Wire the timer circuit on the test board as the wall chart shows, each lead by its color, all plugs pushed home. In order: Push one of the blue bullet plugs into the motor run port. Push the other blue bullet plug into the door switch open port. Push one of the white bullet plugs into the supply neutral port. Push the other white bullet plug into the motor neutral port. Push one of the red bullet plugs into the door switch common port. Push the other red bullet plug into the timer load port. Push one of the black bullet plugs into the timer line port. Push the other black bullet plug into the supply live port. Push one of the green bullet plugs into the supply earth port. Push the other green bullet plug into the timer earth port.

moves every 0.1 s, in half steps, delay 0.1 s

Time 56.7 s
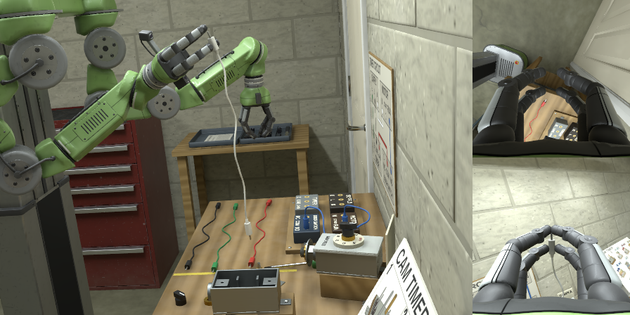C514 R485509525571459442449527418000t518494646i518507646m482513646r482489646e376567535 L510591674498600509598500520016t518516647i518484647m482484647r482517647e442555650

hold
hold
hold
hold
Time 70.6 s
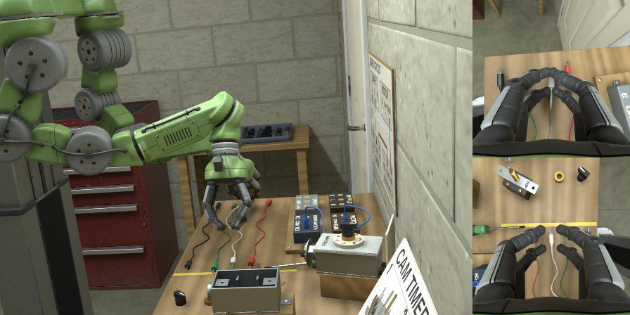C514 R485611534494590456401500512016t518484647i518516647m482517647r482483647e414563547 L499621621523581554596491473000t518503647i518493647m482493646r482509647e422578632

R500518513466500505500 L498492496467488508500
R500510507479500502500 L498494499479492505500
Re502516504 L498496499e500478503
hold
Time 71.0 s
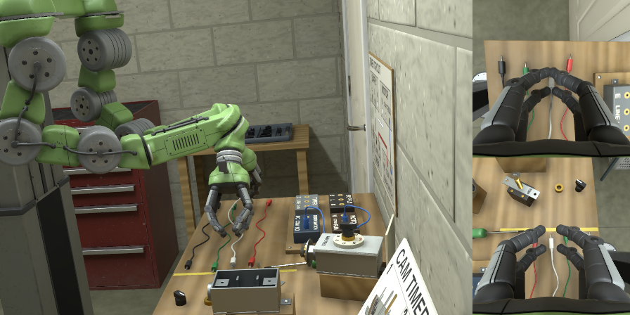C514 R486613535492579439401500513016t518484647i518516647m482517647r482483647e417565550 L498620620516591539598491481000t518503647i518493647m482493646r482509647e422575633

hold
hold
hold
hold
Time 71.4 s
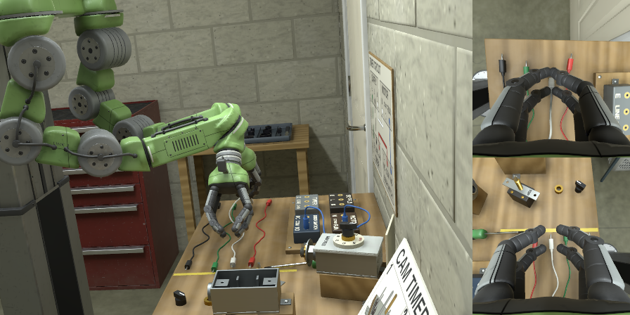C514 R486613535492579440401500513016t518484647i518516647m482517647r482483647e417566550 L498619620516591539598491482000t518503647i518493647m482493646r482509647e422574633

hold
hold
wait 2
L497498500497500500500
L499496502485494504500
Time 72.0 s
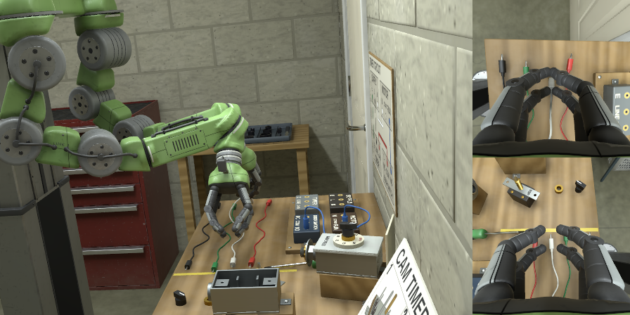C514 R486613535492579440401500513016t518484647i518516647m482517647r482483647e417566550 L498619620516591539598491482000t518503647i518493647m482493646r482509647e422574633

L499492502472490507500
L499490502466488509500
R497500500497500500500 L498492503464486508500
R498506506484500501500 L498492503464486508500
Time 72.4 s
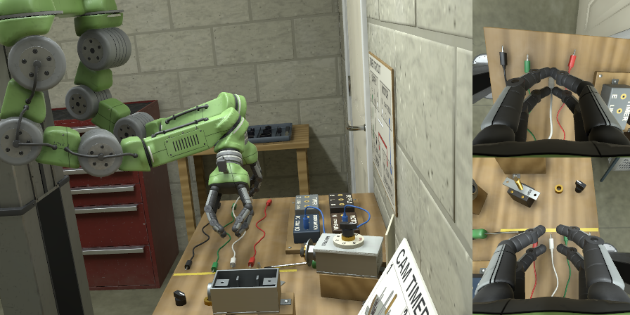C514 R486613535492579439401500513016t518484647i518516647m482517647r482483647e417566550 L498618620508598518599493492000t518503647i518493647m482493646r482509647e422571635

R499514512470500503500 L496492502464486508500
R500520513462500504500 L497492500464486508500
R500522513459500505500 L497494500466488509500
R500524513461498506500 L499496502478494506500
